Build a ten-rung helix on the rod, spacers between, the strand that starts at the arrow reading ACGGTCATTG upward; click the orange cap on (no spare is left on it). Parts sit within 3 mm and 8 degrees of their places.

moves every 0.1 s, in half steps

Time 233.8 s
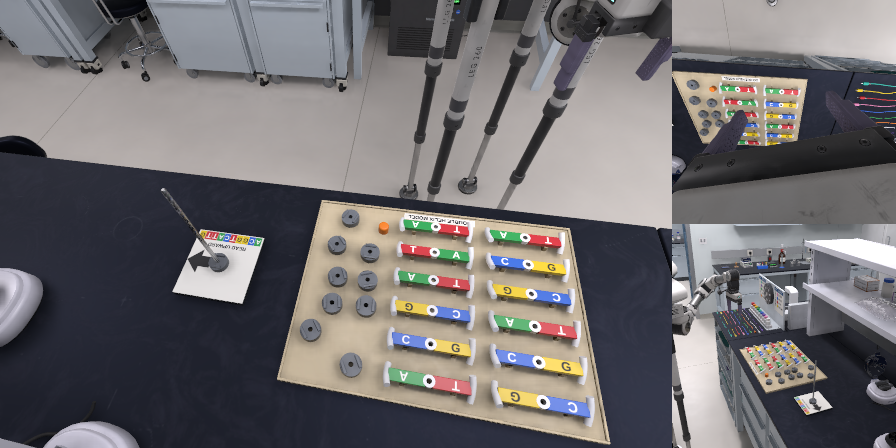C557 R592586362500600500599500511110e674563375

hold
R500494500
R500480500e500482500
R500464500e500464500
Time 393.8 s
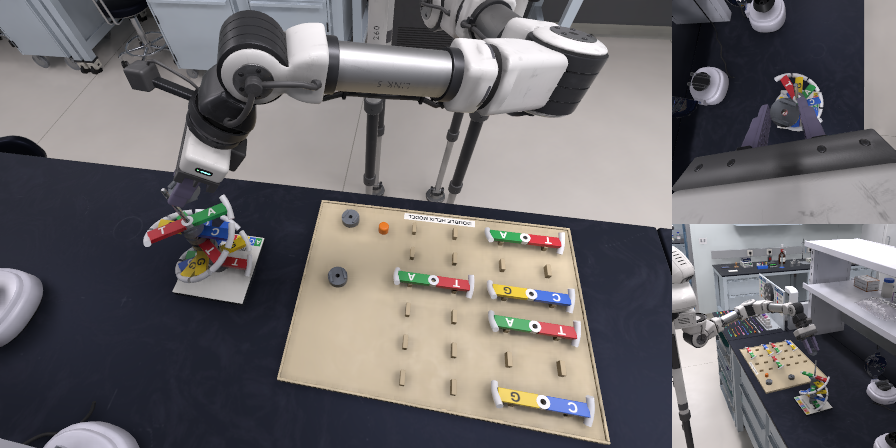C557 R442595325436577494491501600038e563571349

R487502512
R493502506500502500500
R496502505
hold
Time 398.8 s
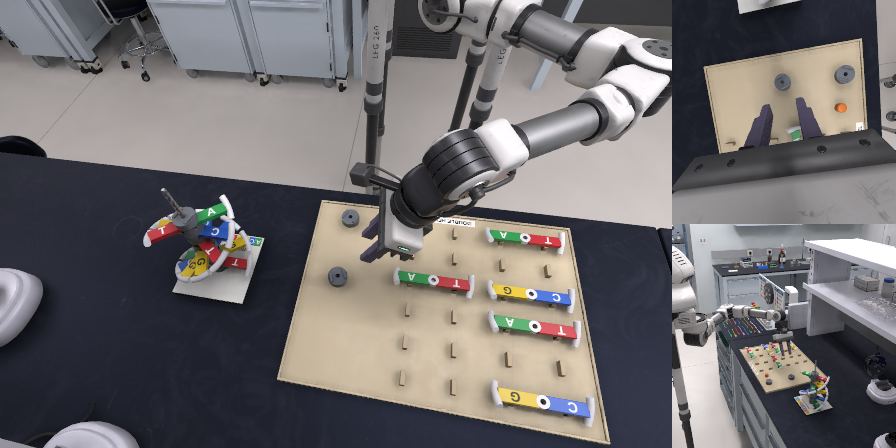C557 R510633321457590504511501599034e609588366

R604548485500506489500
R604550485498506489500
R601550487499506487500
R593544486498506489500
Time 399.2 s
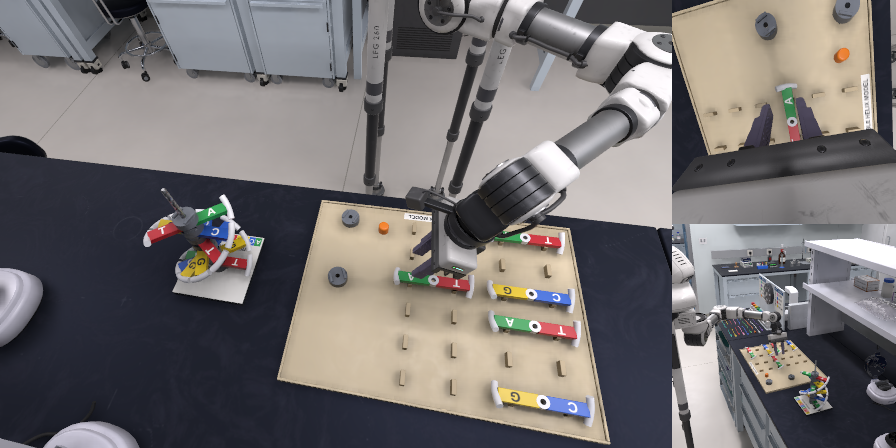C557 R530643319464593505515500599034e618592375

R581538488499506491500
R560528493498504493500
R538518495
R523510496500502496500
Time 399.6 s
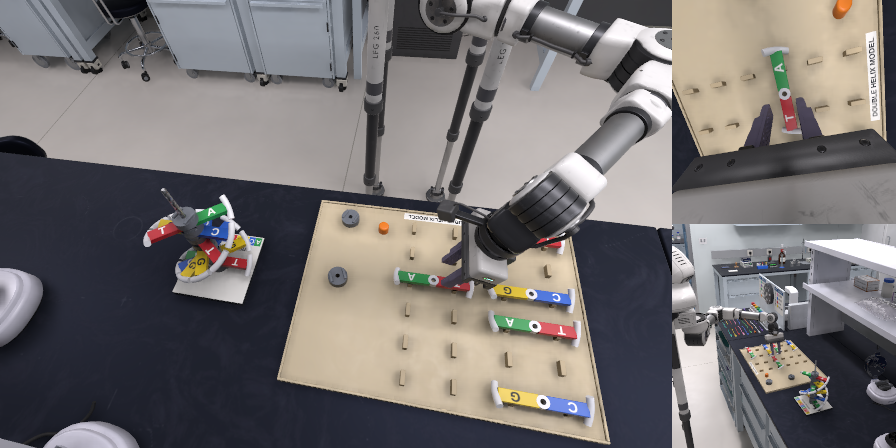C557 R544649317468595505518500598034e623593380

R514506497
hold
hold
hold
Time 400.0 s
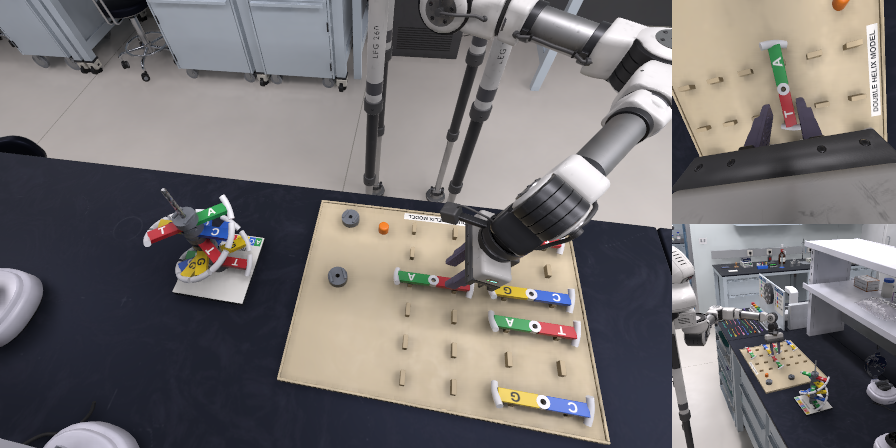C557 R545650317470595506519500598034e623593380

R499516502
R499532502500498500500
R500544500
R498544499
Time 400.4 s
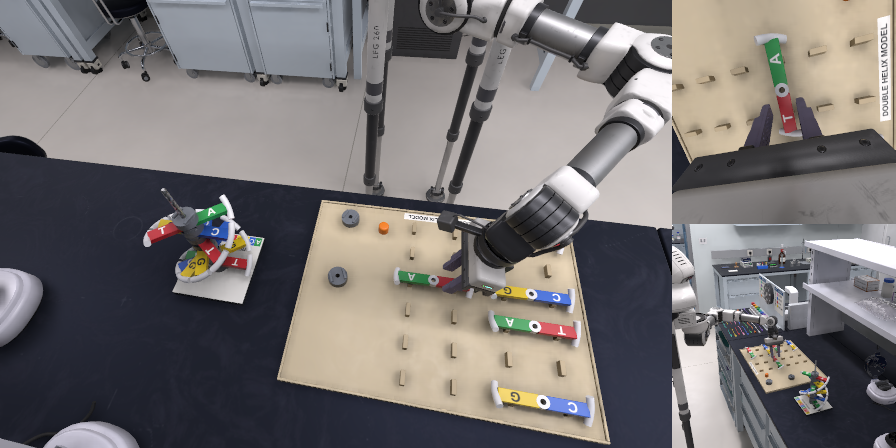C557 R545657317470595506518500598034e623596380

R497536501
R500522500
hold
R500502500
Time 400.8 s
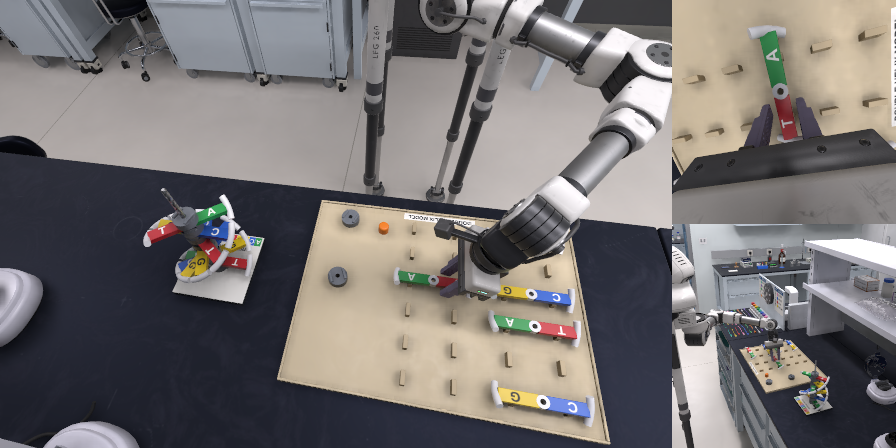C557 R545661317470595506518500598034e622599380

R500500500500500500478
hold
hold
hold
hold
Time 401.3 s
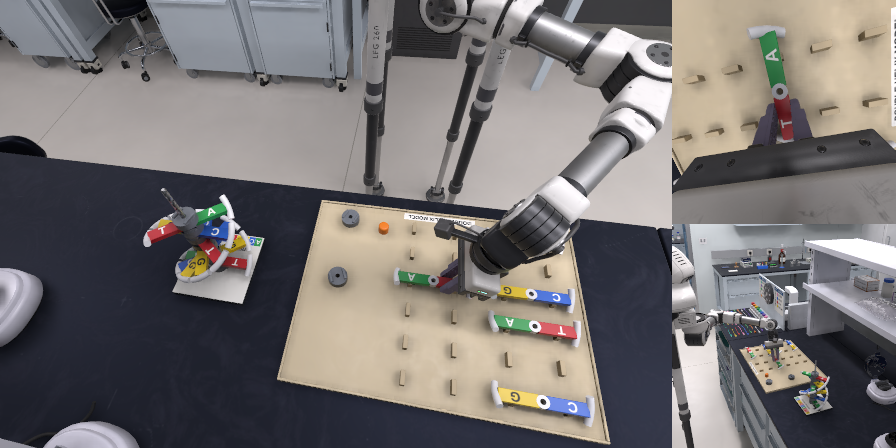C557 R545661317470595506518500598019e622599380

hold
hold
R500500500500500500504
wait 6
R500486500500500500490
R498470499
R493446502500498500500
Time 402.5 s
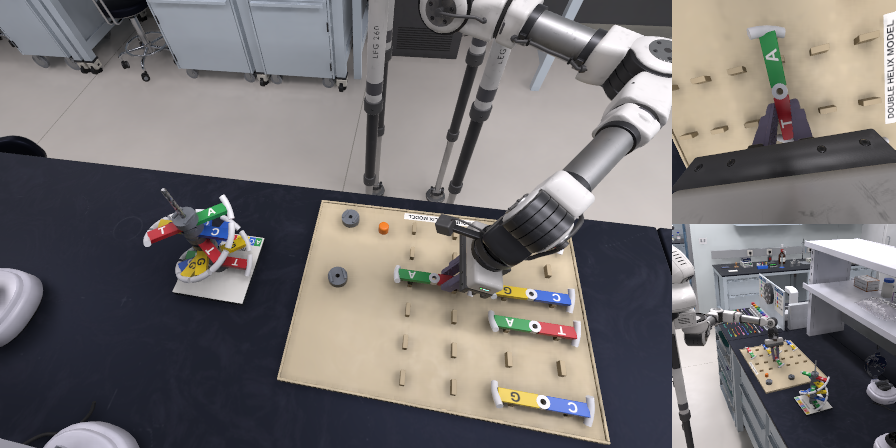C557 R545657317470595505518500598019e623597380

R482428504500494500500
R456424509500486500500
R431428513500476500500
R416436513500472500500e470466467
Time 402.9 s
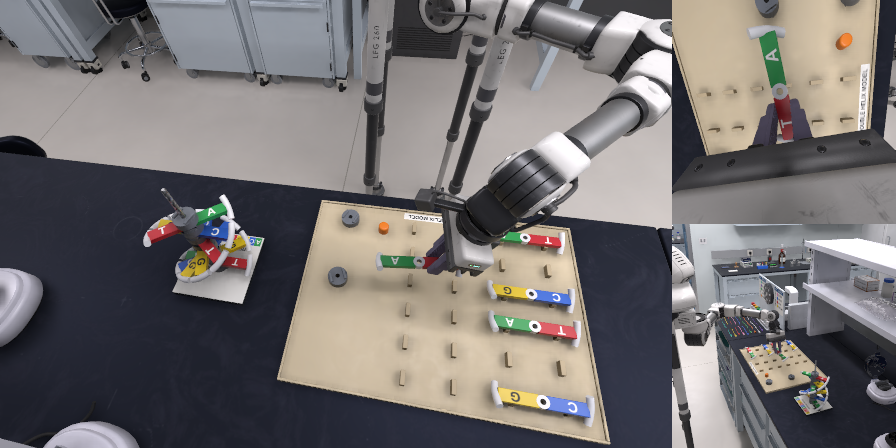C557 R534641319470595501504500600019e620588377

R409442515502470501500e463466463
R409446515501468503500
R409446515499468502500
R409446515499468502500
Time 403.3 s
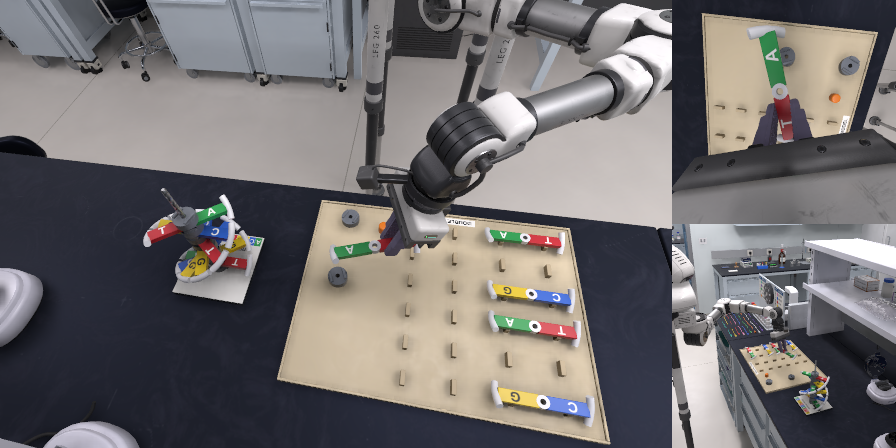C557 R517630321470595495484500599019e612579369

R408446517500468500500
R408446517500468500500
R409444515500468500500
R411444516501468503500
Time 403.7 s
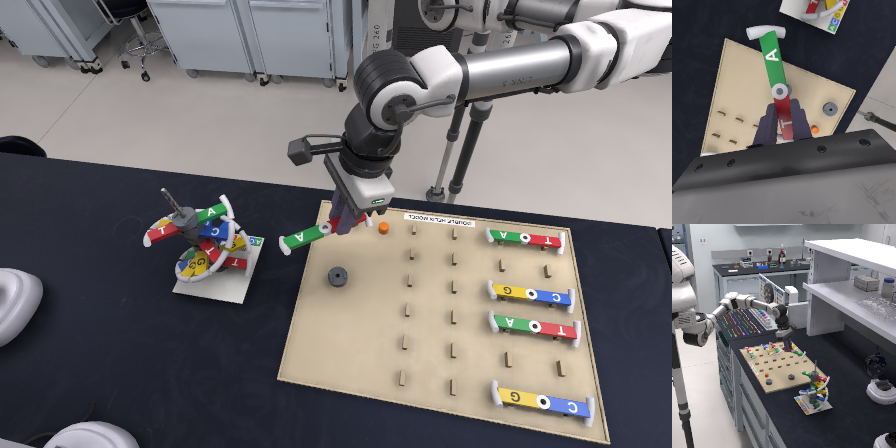C557 R494617325473595487458500591019e597567362

R411446516499468502500
R411446516500468500500
R409446515500468500500e409478475
R409446515499468502500e406504471
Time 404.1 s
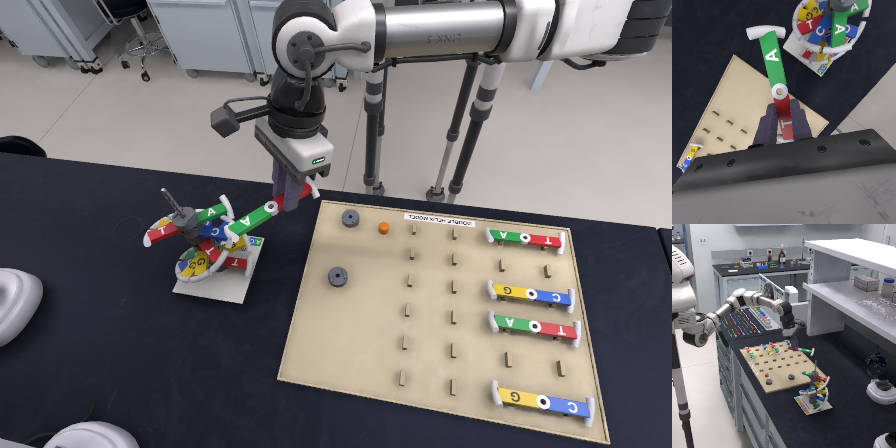C557 R475605328476595481437500578019e579558356

R409452515499468502500e402504476
R406456516500468500500e393486488
R404462517500468500500e388496490
R409476515500470500500e394500497
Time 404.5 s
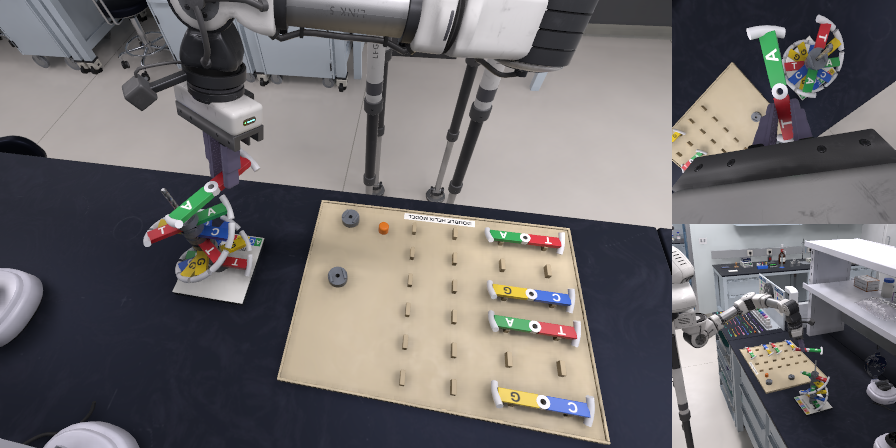C557 R454596331481595476421500561019e556558352

R419490512500474500500e408494506
R437500509497482501500
R457504507497488501500
R473504503499492502500
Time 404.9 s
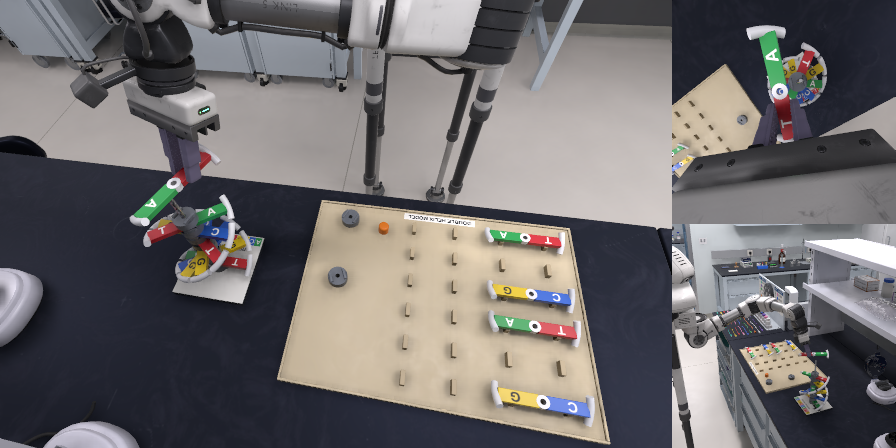C557 R442596332484595473414500551019e540557354

R485504501
R491502501500498500500
R496500500
hold
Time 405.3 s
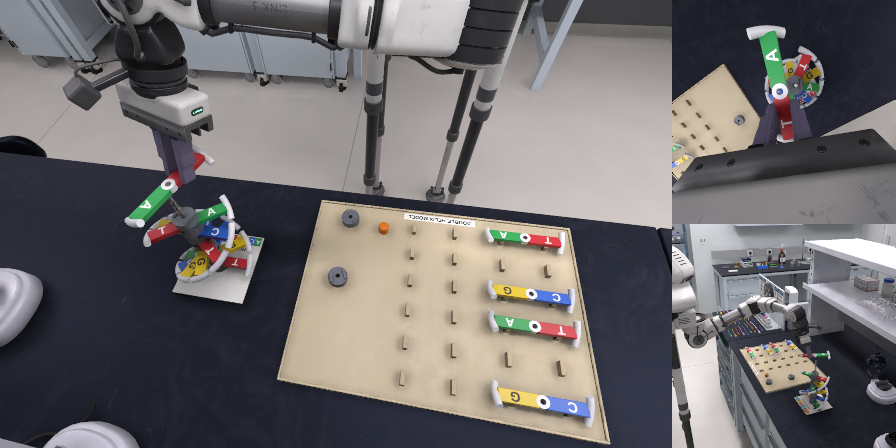C557 R440597332485595473412500548019e537557354

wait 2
R495500502
R487500506
R482504508
R479506509
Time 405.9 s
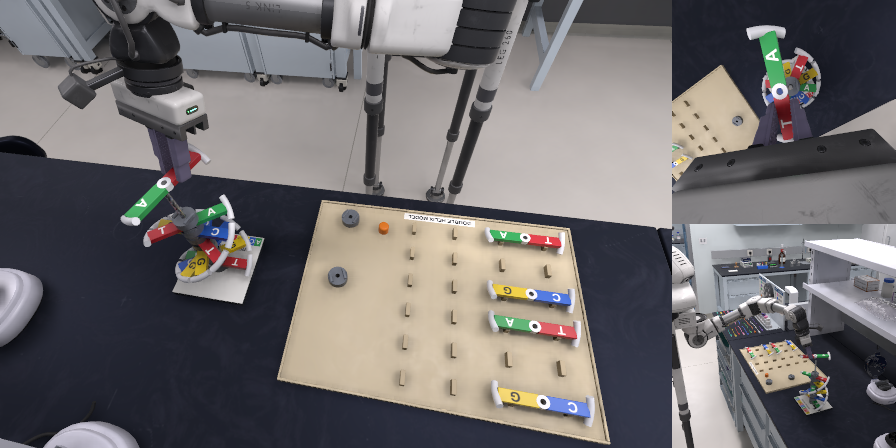C557 R438597333485595473413500549019e535557355

R483506506500498500500
R488506504
R495508502
R499508502
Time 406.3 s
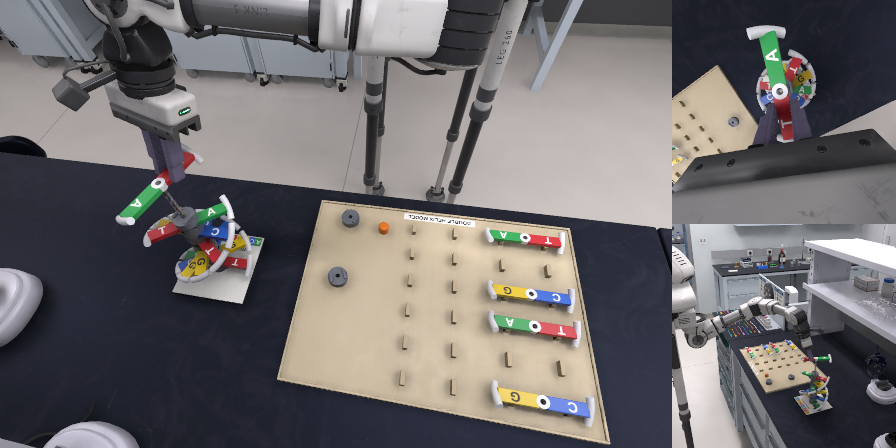C557 R435598334485595473412500548019e532558355

R500512500
R500516500
R500526500
R500536500
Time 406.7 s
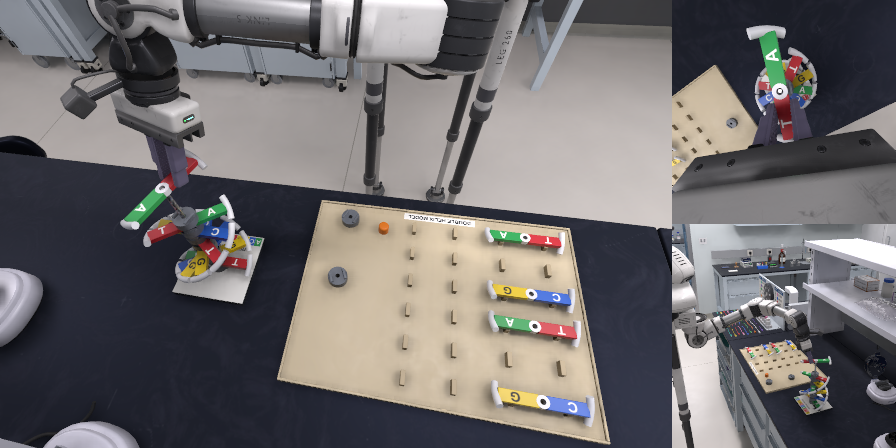C557 R435601335485595472412500548019e532559354

R500552500
R500562500
R500556500
R502544501
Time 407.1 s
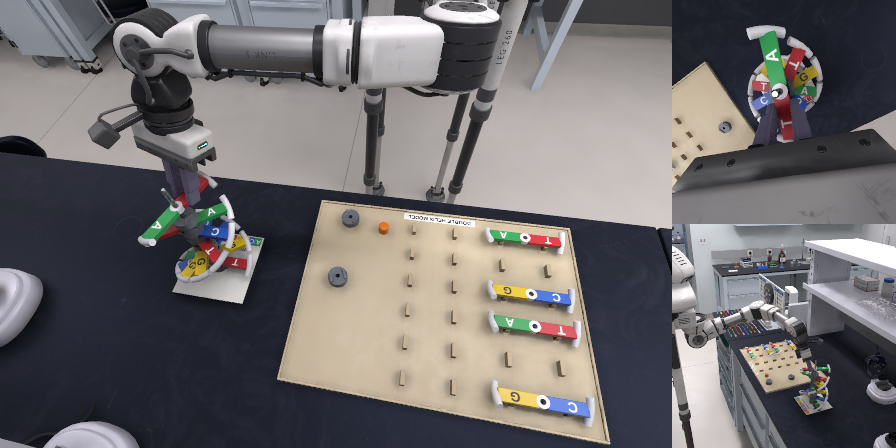C557 R435614334485595473412500548019e533564352

R499528502
R499518502
R500508500
hold
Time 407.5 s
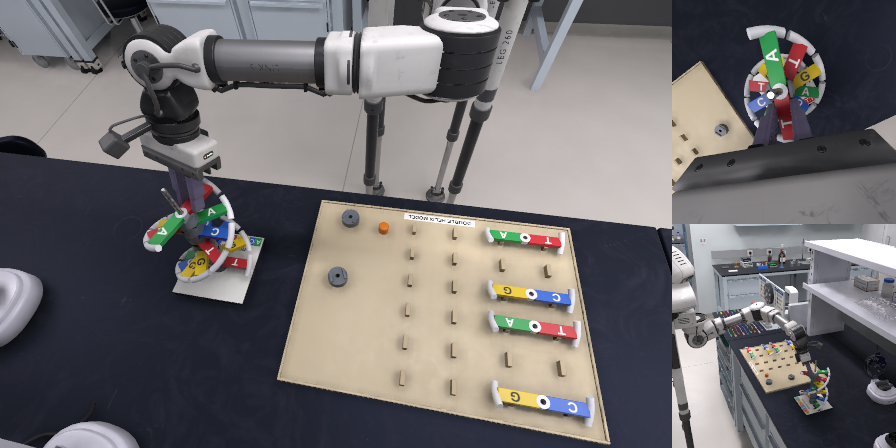C557 R435618335485595472412500548019e533566352

hold
R500504500
R500502500503500499513
R500500500
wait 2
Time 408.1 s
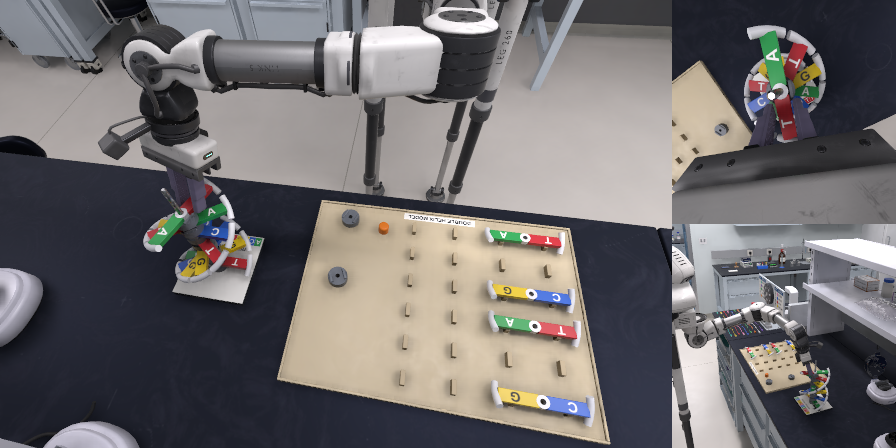C557 R435618334485595473412500548032e533566352

hold
hold
R500498500
R504490506
R510476514
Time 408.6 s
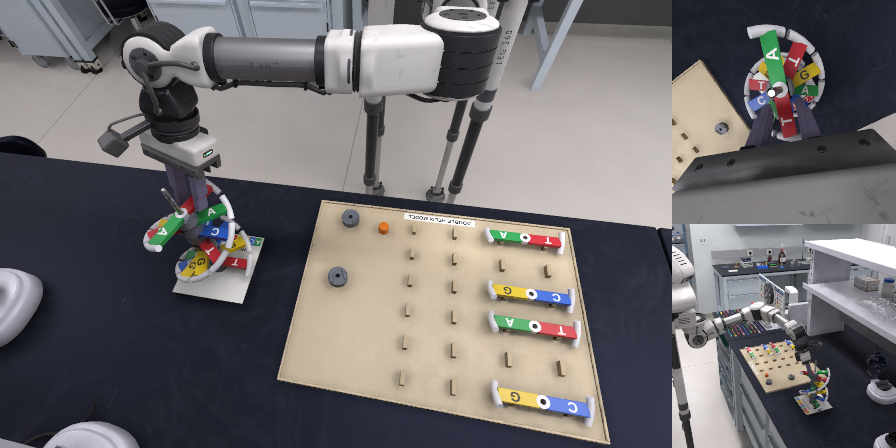C557 R436616335485595473412500548032e533566352

R521458529497500501500
R537444539497502501500
R560448544495504502500
R583462542492504504517e584480497
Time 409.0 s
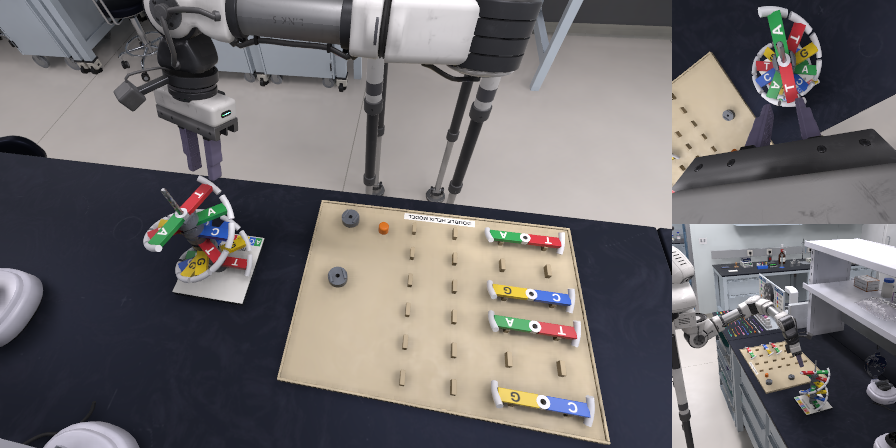C557 R445606344483594470413500550032e542559353

R596474523492504505500e596516489
R599482498491504507500e606528490
R597490468489504507500e611522501
R590500448490506505500
